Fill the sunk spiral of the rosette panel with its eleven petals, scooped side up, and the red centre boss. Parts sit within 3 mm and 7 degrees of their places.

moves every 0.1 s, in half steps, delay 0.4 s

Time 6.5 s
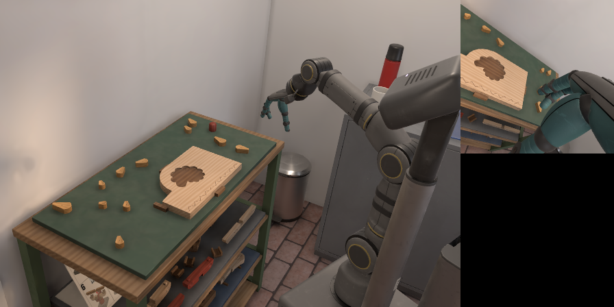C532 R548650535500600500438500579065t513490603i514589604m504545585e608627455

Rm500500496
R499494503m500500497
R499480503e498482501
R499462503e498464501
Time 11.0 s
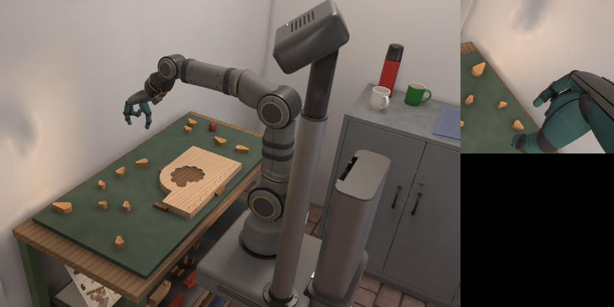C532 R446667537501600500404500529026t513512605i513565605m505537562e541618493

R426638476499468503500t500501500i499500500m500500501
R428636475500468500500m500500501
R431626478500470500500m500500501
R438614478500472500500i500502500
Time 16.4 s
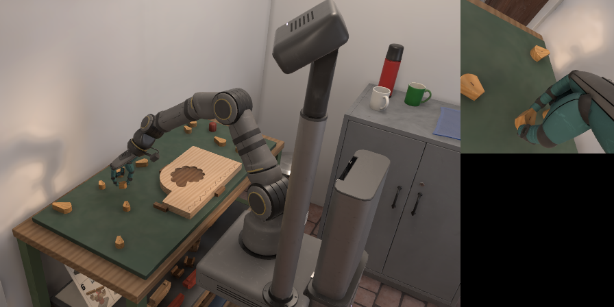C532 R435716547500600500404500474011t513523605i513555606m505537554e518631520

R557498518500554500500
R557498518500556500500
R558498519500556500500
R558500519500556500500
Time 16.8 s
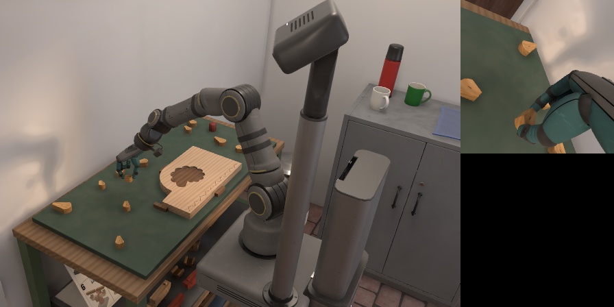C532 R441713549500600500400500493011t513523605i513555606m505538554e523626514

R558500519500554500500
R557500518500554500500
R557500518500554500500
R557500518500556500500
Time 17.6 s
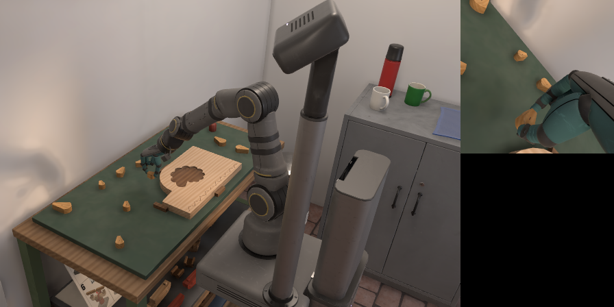C532 R458713554500600500413500549011t513523605i512555605m505538554e531620502

R556500520500556500500
R557502522501556502500
R555504523501556502500
R555508523503556501500
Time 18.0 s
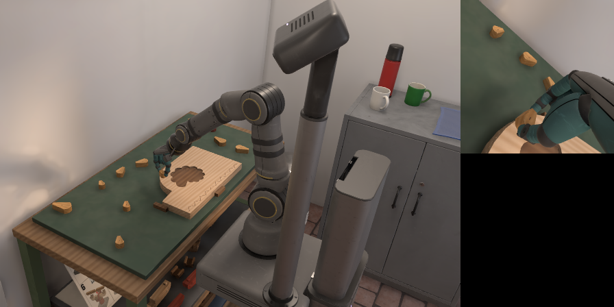C532 R467713556500600500431500572011t513523605i512555605m505538554e534619497

R554514521502556499500
R551518519502552499500
R547520517500546500500t499507498
R538518513500536500500
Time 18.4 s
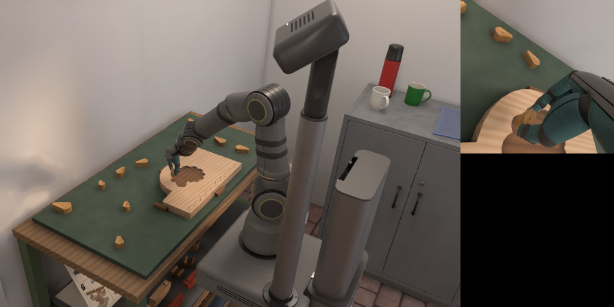C532 R476713559500600500455500589011t513523605i512555605m505538554e537618496

R527512510500526500500
R515508505
R506504503500508500500
hold
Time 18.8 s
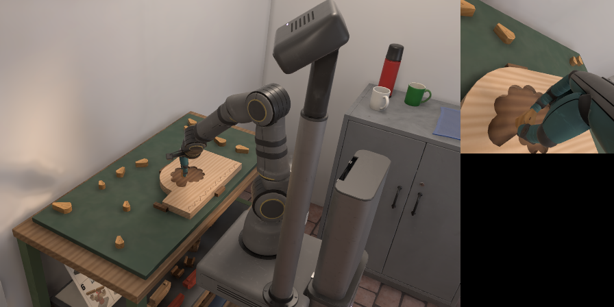C532 R484716562500600500480500598011t513523605i512555605m505538554e535618496

hold
hold
R502502503
R505504504500502500500
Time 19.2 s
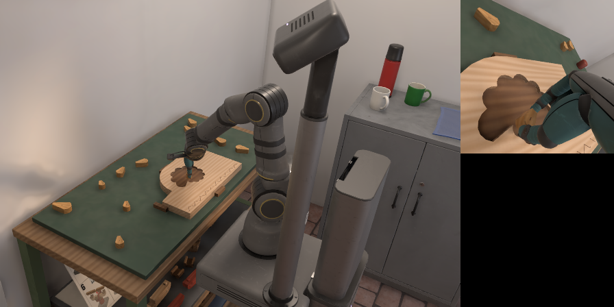C532 R486717563500600500489500599011t512523604i512555605m505538554e535619496

R507506505
R507508505500504500500
R506508506
R504508502
R501512502t501507498
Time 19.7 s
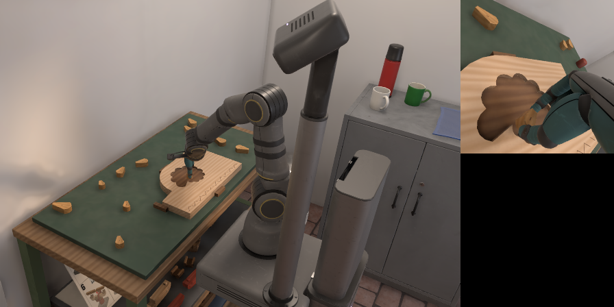C532 R487718563500600500490500599011t512523604i512555605m505538554e534619496

R500516500
R500516500
R500516500
R501512497
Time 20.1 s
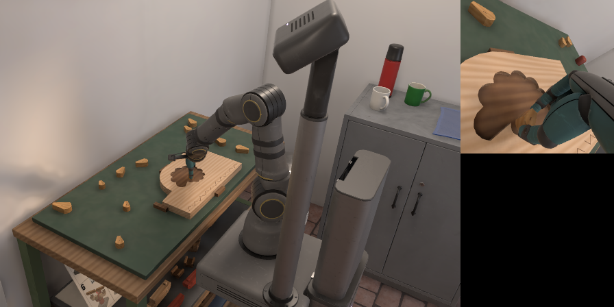C532 R488719563500600500491500600011t512523604i512555605m505538554e533619496

hold
R499504498
hold
hold
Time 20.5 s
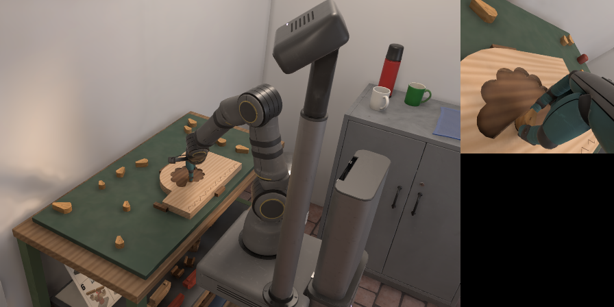C532 R488721563500600500491500600011t512523604i512555605m505538554e531619496

hold
Rt501505499i501494498
Rt500502500i500498500
Rt500499500i500501500
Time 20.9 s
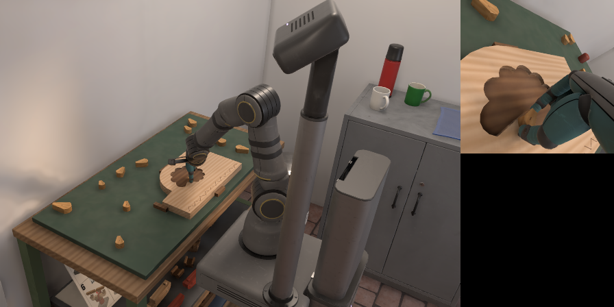C532 R488722563500600500491500600011t512523604i512555605m505538554e530619496

Rt500499500i500501500
R500498500t500498500i500502500
R500496500t500498500i500502500
R501486502t500495500i500506500m500500501
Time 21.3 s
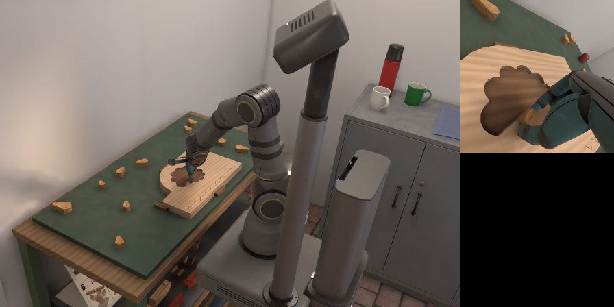C532 R488722563500600500491500600012t512522604i512556606m505538554e530619496

R498476501t500496500i500505500m500499504
R488464500500498500500i500503500m500500505
R473460497499496503500m500500505
R443462494499492503500t500496500i500504500m500500505
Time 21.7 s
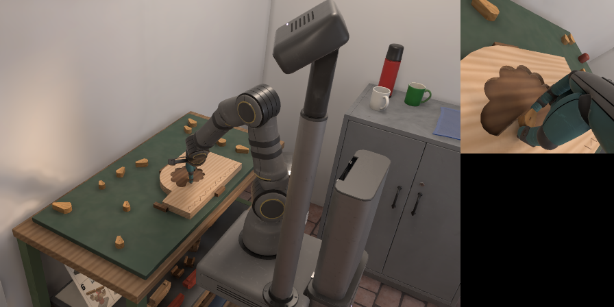C532 R488721563500600500491500600017t512519604i512559606m505538554e531619496

R414468492499488505500
R383476490499484505500
R362484486500480507500t501498500
R349490484498478508500
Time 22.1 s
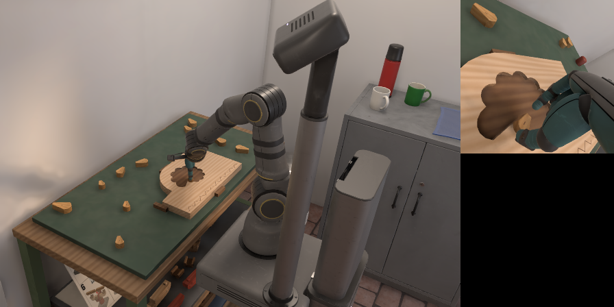C532 R486717563499600500490500600021t512517604i512563606m505537559e534619496

R344496483498476508500
R344500483496476509500
R343502481497476511500
R341506482497478511500
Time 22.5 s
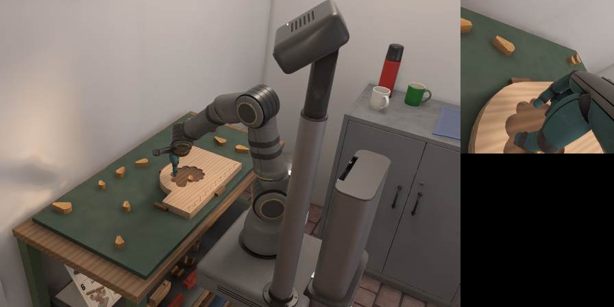C532 R468713561497600500482500598026t512513604i512566606m505537562e525621495

R344508483497478511500
R355512485498478508500
R370512488498480508500
R400510491497484506500
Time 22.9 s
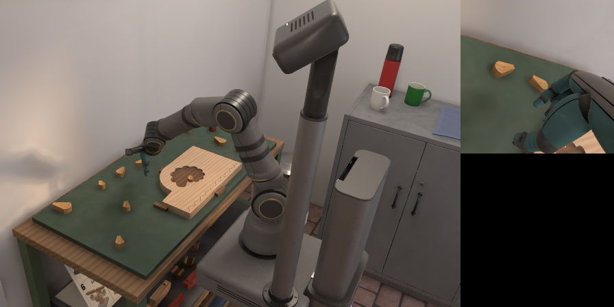C532 R444713558493600498470500595026t513513604i512566606m505537562e512627497

R429506493
R459504496
hold
R493500500501498502500
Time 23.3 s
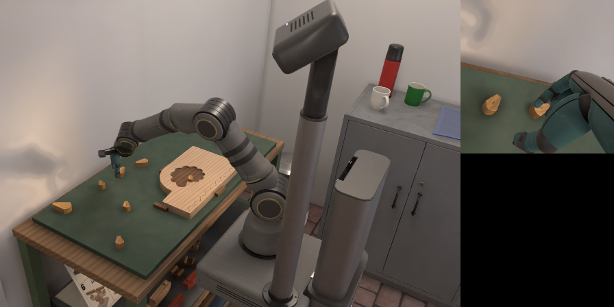C532 R420715555489599495458500591026t513513604i512566606m505537562e501635501

hold
R501498502
hold
hold
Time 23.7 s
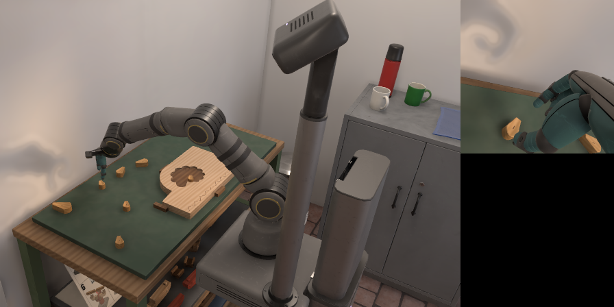C532 R415715555488599494457500590026t513513604i512566606m505537562e499638503

hold
hold
R502498503
hold
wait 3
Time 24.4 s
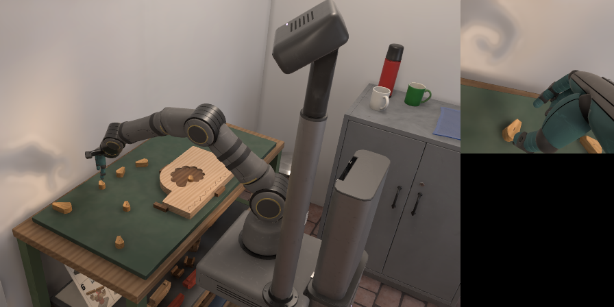C532 R415715555488599494456500590026t513513604i512566606m505537562e499638503

R500512500
R500524500
R500536500
R501540502
R501544502
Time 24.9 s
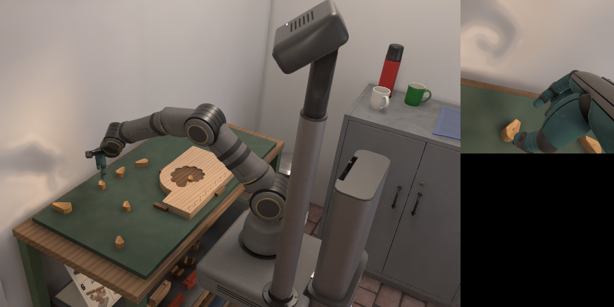C532 R415715555488599494456500590026t513513604i512566606m505537562e499638503

R501542502t500503500i501497500
R501536502498502501500t500505500i501495500
R501526502i500494500
Rt500504500i500494500
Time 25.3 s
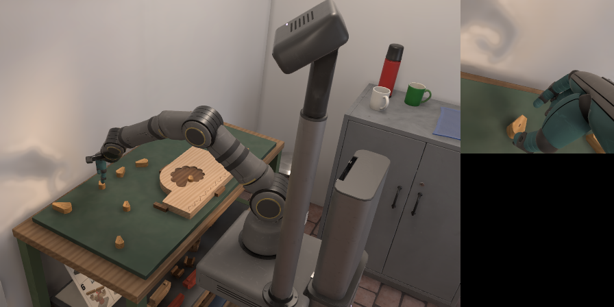C532 R415721555488599494456500590026t513513604i512566606m505537562e497640503

R501508502500500500500t500504500i500494500
Ri500494500
Rt500504500i500494500
Rt500501500i500497499
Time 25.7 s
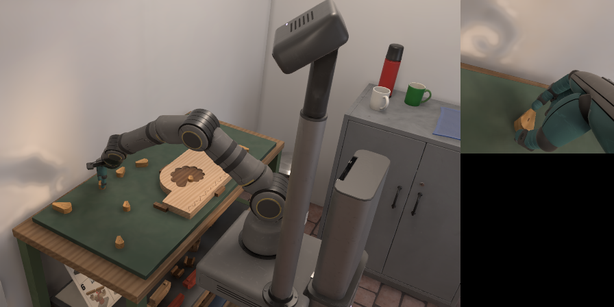C532 R415726555487599494457500590018t513518604i513559606m505537562e495642503

Rt500506499i501494498m500500499
Rt500510498i501490497m500500497
Rt500511497i501490497
Rt501512497i502489497m500500497
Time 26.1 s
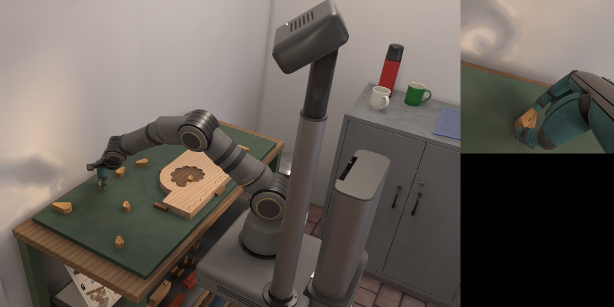C532 R415726555488599494457500590015t513519605i513556606m505537562e495642503

Ri502489497m500500497
R500498500t501510498
R500490500t501509498i501490497m500500497
R500480500i501491498
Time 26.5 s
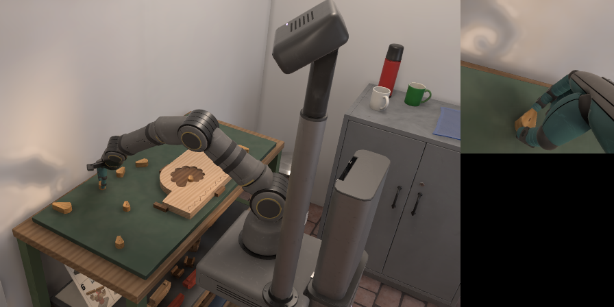C532 R415726555488599494457500590014t513520604i513555605m506537559e495643503

R501466502t501508498i501492498m500500498
R504454502m500500498
R511444503t500507499
R525442504500498500500m500501499
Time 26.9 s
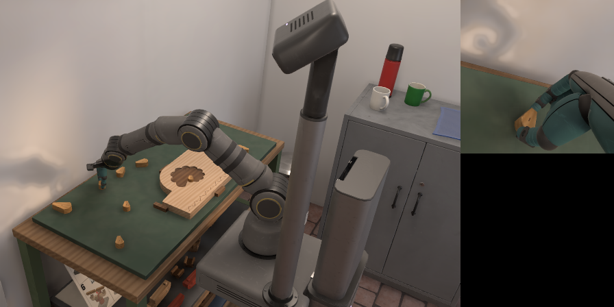C532 R415725555487599494457500590014t513520604i513556605m506537555e495642502

R552448509500496500500i500492498
R579460512500492500500
R605474517500490500500
R625486519500488500500i501493499
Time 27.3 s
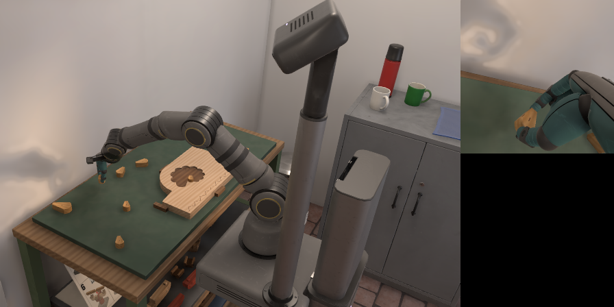C532 R416718555487599494456500590014t513519604i513555605m506537554e499638502

R637494520500488500500
R642498521499488498500
R644500520499488498500
R642500521499488498500
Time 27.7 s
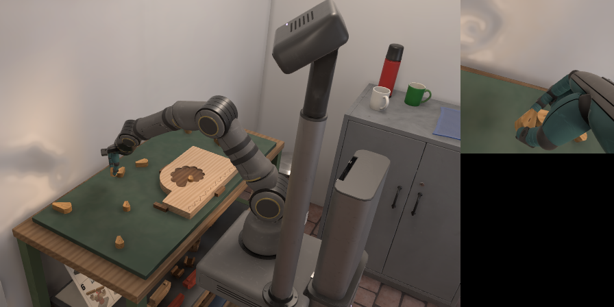C532 R430713557487599494452500588015t513519604i512556605m506538553e509629502

R641500519500488500500
R637502520500488500500
R632504520500488500500
R628508520501488497500
